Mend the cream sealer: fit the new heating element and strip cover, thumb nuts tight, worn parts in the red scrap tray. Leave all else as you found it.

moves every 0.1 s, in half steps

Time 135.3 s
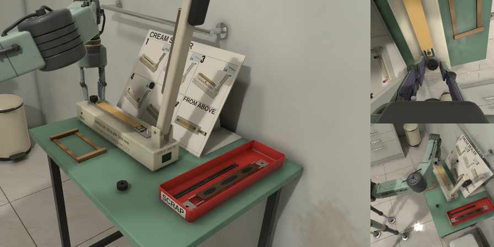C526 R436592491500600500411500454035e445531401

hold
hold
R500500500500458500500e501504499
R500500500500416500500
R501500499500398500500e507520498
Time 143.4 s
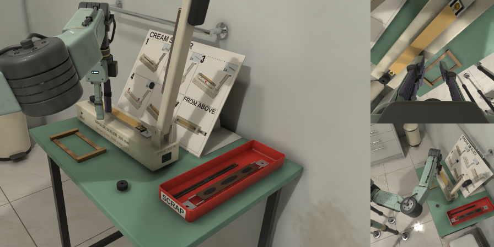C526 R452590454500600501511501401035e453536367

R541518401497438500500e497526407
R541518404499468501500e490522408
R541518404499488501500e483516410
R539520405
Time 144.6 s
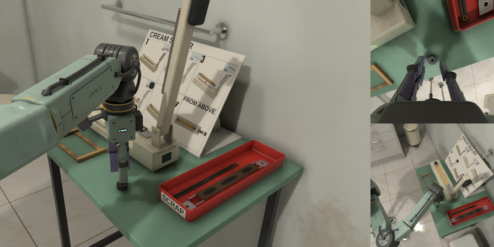C526 R473602404500600500533500406035e440548320

hold
hold
R500510503
R501520501
R500526500
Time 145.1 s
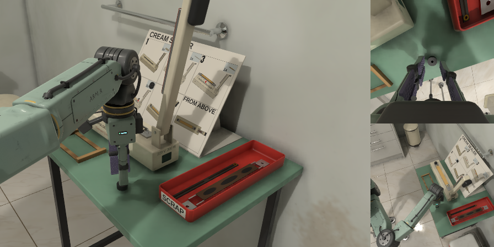C526 R473604404500600500533500406035e441550320

R499524499
R500520500
R500514500500500500465
R500510500
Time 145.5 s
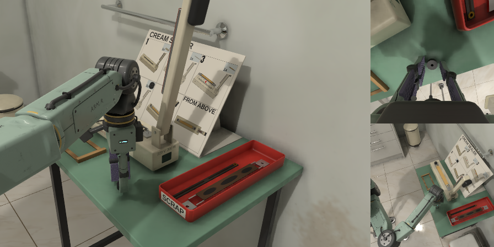C526 R473609404500600500533500406035e441552320

R500506500
hold
R500498500
R500490500
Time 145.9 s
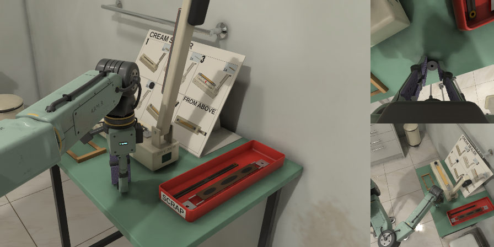C526 R473609404500600500533500406023e441553320

R500482500
R500482500
R500486500
R500492500
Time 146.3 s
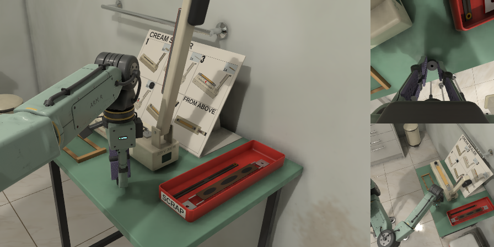C526 R473606404500600500533500406023e441551320

hold
hold
R503484511500482500500e506488511
R505466527500462500500e515482528
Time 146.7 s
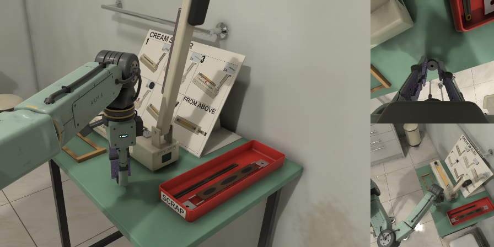C526 R473604405500600500538500407023e441550321

R503450547500442500500e523476543
R498442564500426500500e527474556
R497438574500420500500e530478567
R498438578500416500500e531482575
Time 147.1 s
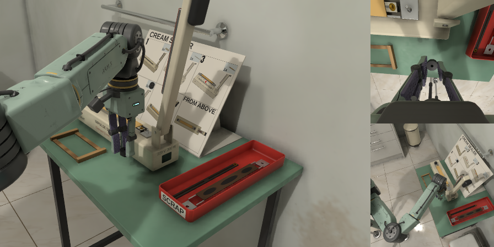C526 R473592418500600500579500439023e447545333

R505444579500416500500e524468577
R515448580500416500500e515450580
R531456575501418499500e514464582
R545468567501426499500e514488576
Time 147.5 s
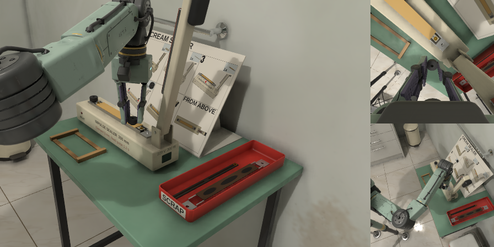C526 R477580435499600500600501498023e451537351

R542488543501454499500e510502553
R533502523501482499500e505504530
R519504509
hold
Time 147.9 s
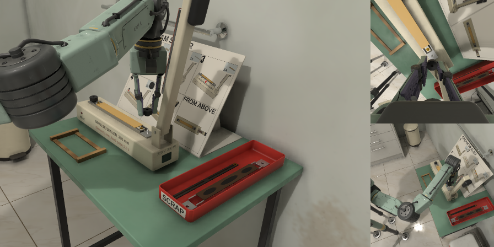C526 R484579442499600500598501519023e453537359

hold
hold
R501512499
R500522500500498500500
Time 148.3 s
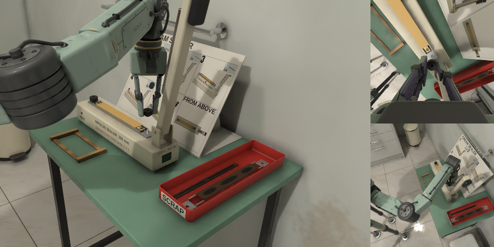C526 R484580442500600500598500519023e453538359

R500524500
R499524499
R499524499
R500524500
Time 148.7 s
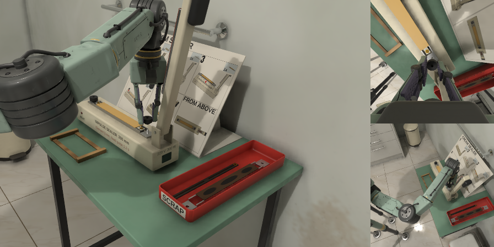C526 R484585442500600500598500520023e453541358

R500524500
R500522500
R500520500
R501516499
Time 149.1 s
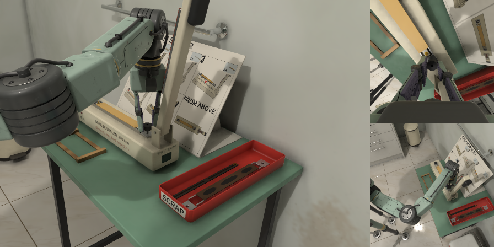C526 R484590442500600500598500520023e454544358

Re500496500
R500502500
hold
hold
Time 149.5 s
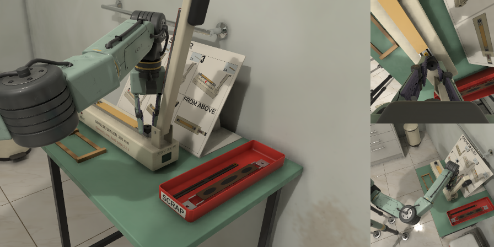C526 R484591442500600500598500520023e454544358

R501502499500542500500
R501502499500584500500e499492499
R501502499499598499500
R501502499500598500500e497486497
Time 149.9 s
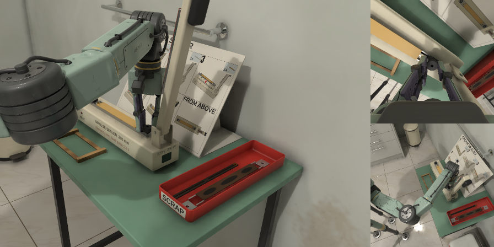C526 R484591442500600500595500470023e453543357

R501502499500596500500
R501502499500598500500
R501502499500598500500e497486500
R501502499500598500500
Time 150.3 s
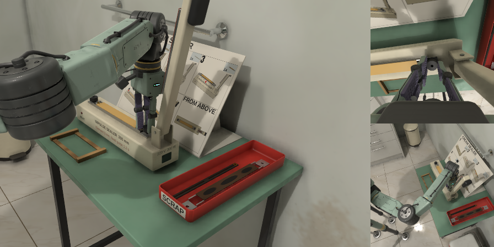C526 R484591442500600501551500414023e453540357

R501502499500600500500e497482503
R501502499499598501500
R501502499500598500500e497484503
R501502499500598500500
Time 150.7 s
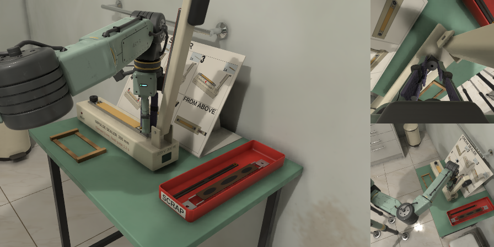C526 R484591442500600500479500402023e452537357

R501502499500598500500e496482502
R501502499500598500500
R501502499500600500500e494480500
R501502499500598500500
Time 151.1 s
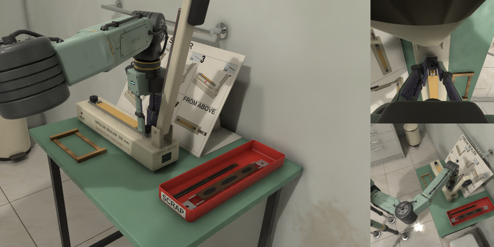C526 R484591442500600500418500442023e451533357

R500502497500598500500e493478502
R500502497500592500512
R500502497500562500500
R500500497499520501500
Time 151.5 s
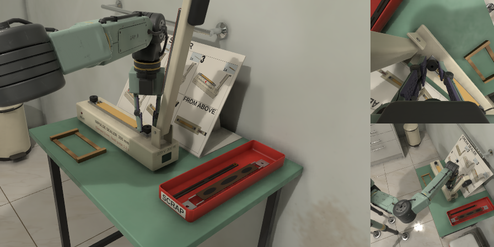C526 R484592441500600500400500501029e450529357

R499498501500462500500
R500500503500414500500e506514500
R501500501500394500500
R500498500500392500500e506518500
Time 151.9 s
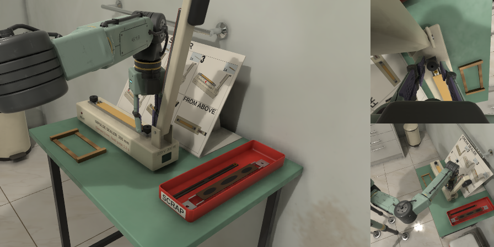C526 R484591442500600500412500452035e451532357

R500500500499390499500
R500500500500390500500e504518498
R500500500500388500500
R501498499500388500500e504518498
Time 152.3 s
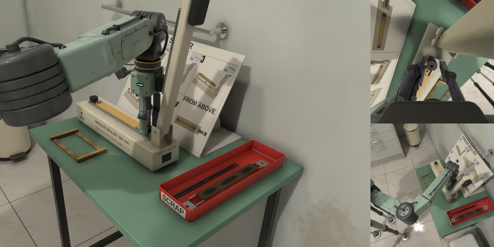C526 R484591441500600500477500403035e452537357

R500500500500392500500
R500500500500388500500e503512500
R500500500500390500500
R500498500499390499500e503512503
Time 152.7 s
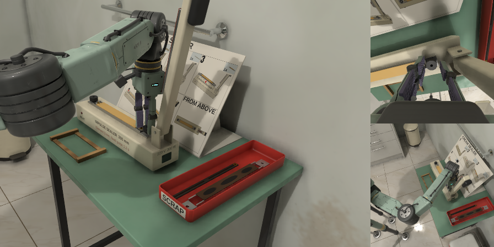C526 R484591441500600500558500418035e453540357

R501500501500392500500
R500500503500392500500e501510501
R500500500500390500500
R500498500500398500478e501508501
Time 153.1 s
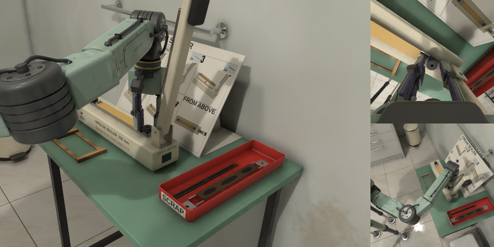C526 R484591442500600500599500487035e454543358

R500500500500432500500
R500500500500476500500
R500500500500536500500
R500500500500586500500e499492499
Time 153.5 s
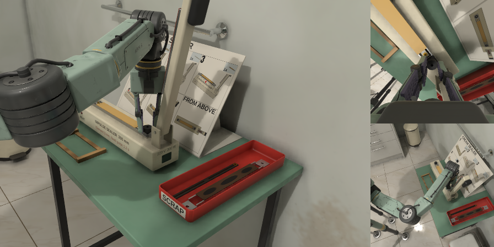C526 R484591442500600500600500504024e454544358

R500500500500606500500e497486497
R500500500500612500500
R500500500500612500500e497484500
R500500500500610500500
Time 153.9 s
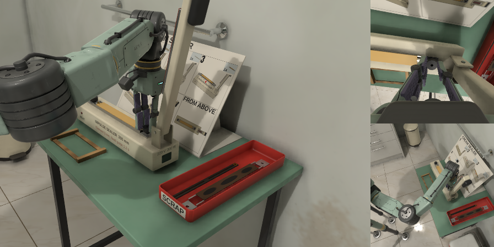C526 R484591442500600500578500438023e453541357

R500500500500610500500e496482499
R500500500500612500500
R500500500500610500500e496482499
R501500499500608500500
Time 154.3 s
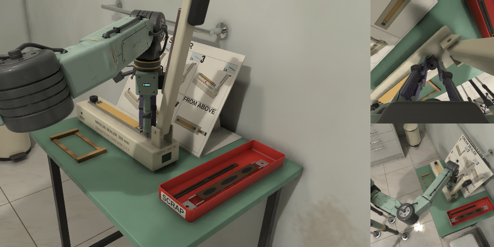C526 R484591442500600500496500400023e452537357

R501500499500610500500e494480500
R501500499500610500500
R501500499500610500500e496480504
R501500499500610500500
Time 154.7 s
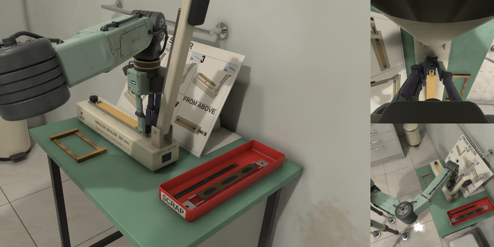C526 R483591442500600500423500436023e451533357

R501500499500610500500e493476502
R501500499499602501512
R501500499497566500500
R500500497499524499500
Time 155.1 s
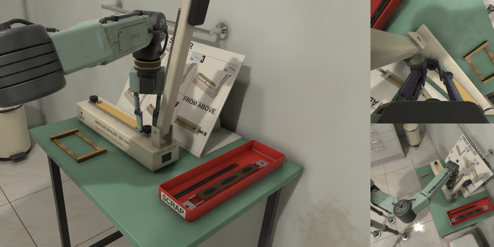C526 R484591442500600500400500497025e450530358

hold
R500500500
hold
hold
hold
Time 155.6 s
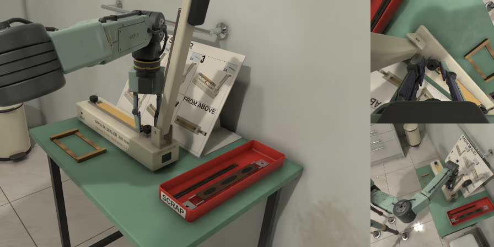C526 R484591442500600500400500501035e450529358

R500500500500458500500e503506500
R500500500500416500500
R500500500500396500500e506520497
R500500500499394501500
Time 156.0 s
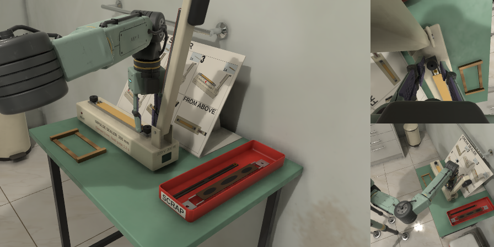C526 R484591442500600500413500451035e451532357

R501500499500392500500e506518500
R500502500500390500500
R500500500500388500500e504514501
R500500500500388500500
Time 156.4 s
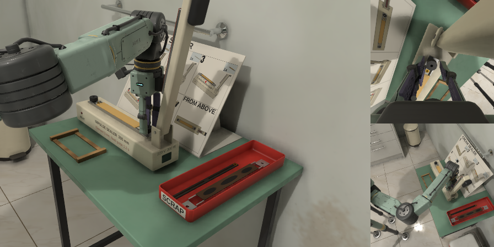C526 R484591441500600500467500406035e452536357

R500500500500390500500
R500500500500390500500e504516501
R500500500500390500500
R501500499499390499500e501510501
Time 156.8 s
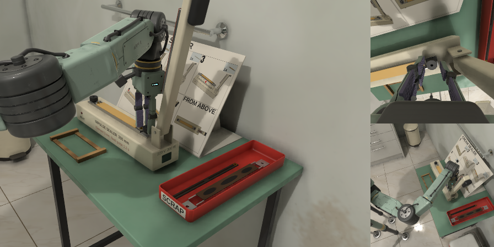C526 R484591441500600500557500418035e453540357

R501502501499392499500
R500500503500392500500e503512503
R500500500500390500500
R500500500500396500478e501508501
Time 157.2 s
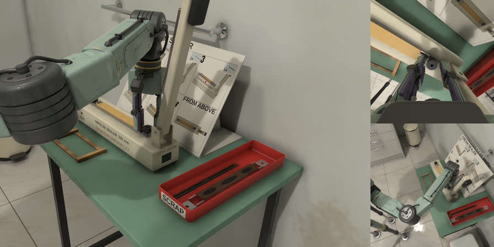C526 R484591441500600500599500486035e454543357

R500500500500430500500
R500500500500478500500
R500500500500538500500
R500500500500586500500e499490499
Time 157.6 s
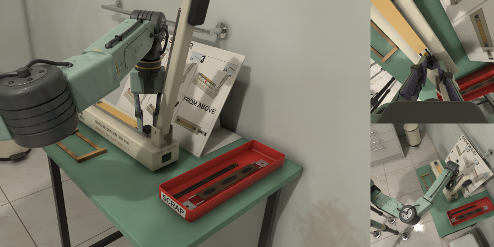C526 R484591442500600500599500512024e454544358

R500500500500608500500
R500500500500608500500e496484496
R500500500500608500500
R500500500500610500500e497486500
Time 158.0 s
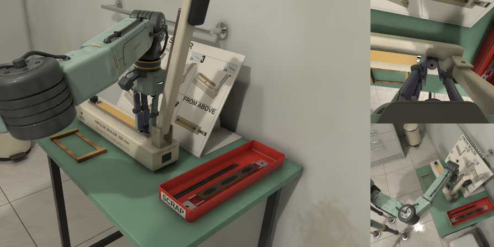C526 R484591441500600500572500430023e453541357

R500500500500612500500
R500502500500610500500e496484499
R501500499500608500500
R501500499500612500500e496482499
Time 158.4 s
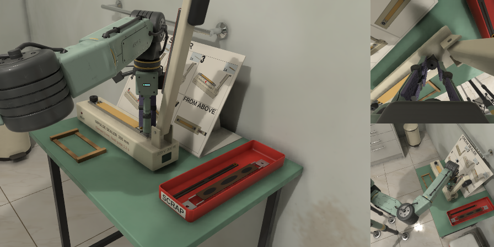C526 R483591442500600500496500400023e452538357

R501500499500612500500
R501502499500612500500e494478500
R501502499500610500500
R501502499499612499500
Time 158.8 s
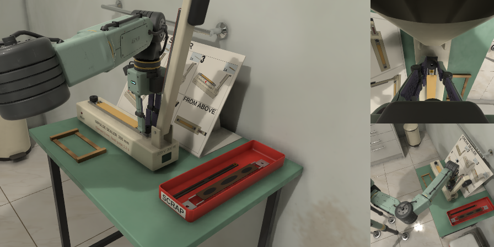C526 R483591442500600501430500429023e451533357

R501502499499608499500e493478502
R501500499500602500512
R501500499500570500500
R500500497500524500500
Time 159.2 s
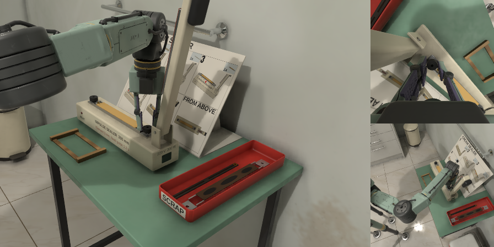C526 R484591442500600501400500501029e450530357

R499500499499462499500e500500500
R500500500499414499500
R501500501500394500500e507520501
R500502500500392500500
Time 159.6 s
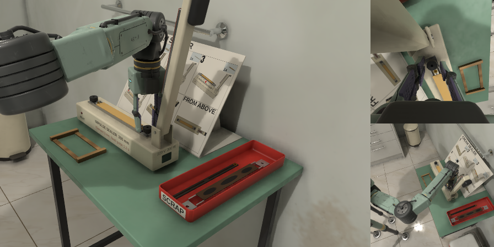C526 R484591442500600500412500452035e451533357

R500500500500388500500e506518500
R500500500500388500500
R500500500500390500500e504516501
R500502500500390500500
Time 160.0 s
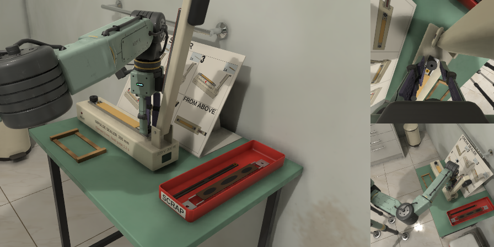C526 R484591441500600501468501405035e452537357

R500500500499392499500e504516501
R500500500499392499500
R500500500500390500500e504514504
R500502500500390500500
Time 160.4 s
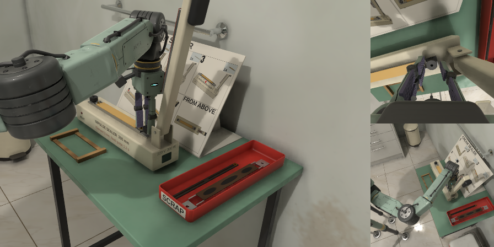C526 R484591441500600500557500418035e453541357

R500500500500390500500e503512503
R500500500500392500500
R501500501499390499500e501510501
R501500501500396500477
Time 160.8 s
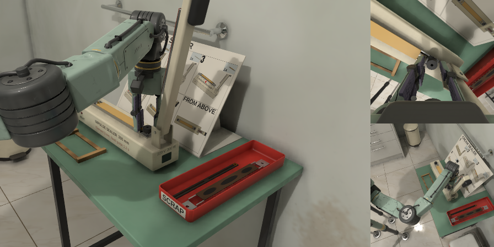C526 R484591442500600500599500487035e454544357

R500500500500432500500
R500500500500476500500
R500500500500538500500e497486497
R499500499500586500500
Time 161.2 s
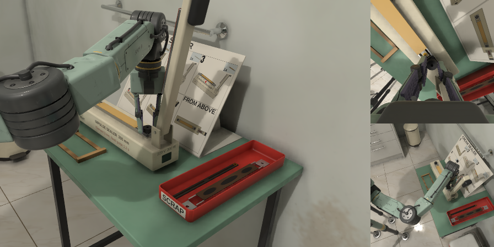C526 R484591442500600500600500504024e454544358

R500500497500606500500
R499500499500610500500e499488501
R499500499500614500500
R500500500500612500500e496482499
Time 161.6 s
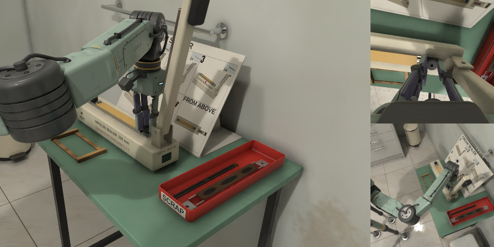C526 R484591442500600500572500430023e453542357

R500500500500612500500
R500500500500612500500e496482499
R500500500500612500500
R500500500500610500500e496482499
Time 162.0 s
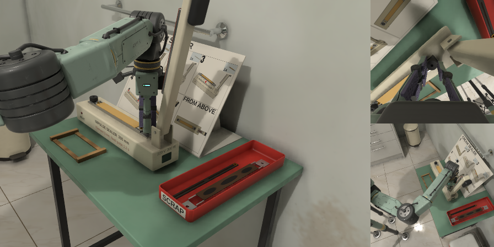C526 R484591442500600500496500400023e452538357

R500500500500610500500
R501500499500608500500e494480500
R501500499500612500500
R501500499500610500500e494480500
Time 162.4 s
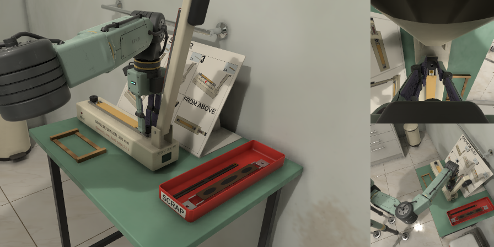C526 R484591442500600500423500436023e451534357

R501500499500612500500
R501500499500604500512e493478502
R501500499500562500500
R501500499500522500500
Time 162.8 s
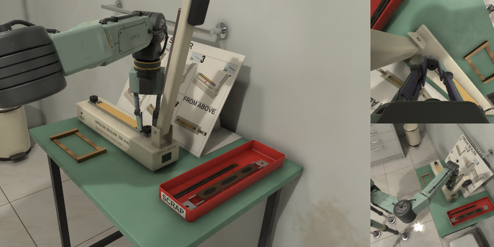C526 R484591442500600500400500500028e450530358

hold
hold
hold
R500500500500456500500
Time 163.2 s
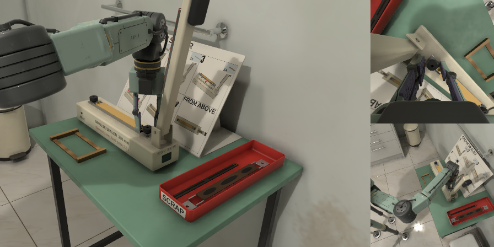C526 R484591442500600500400500498035e450530358

R500500500500414500500e506516500
R500500500500396500500
R499500499500392500500e506518500
R500502500500390500500
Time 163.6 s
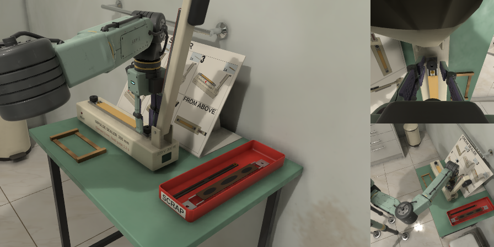C526 R484591441500600500432500427035e451534357

R500500500500388500500e506520500
R500500500500392500500
R500500500500390500500e503514500
R500500500499390499500
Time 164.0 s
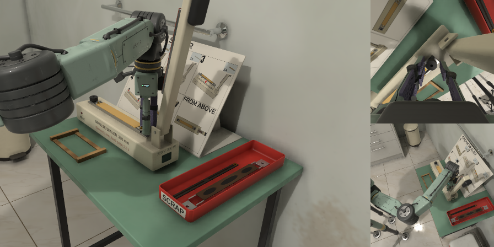C526 R484591441500600500509500400035e452538357

R500500500499392499500e503510503
R500500500500392500500
R500500500500390500500e503514500
R501502501500392500500
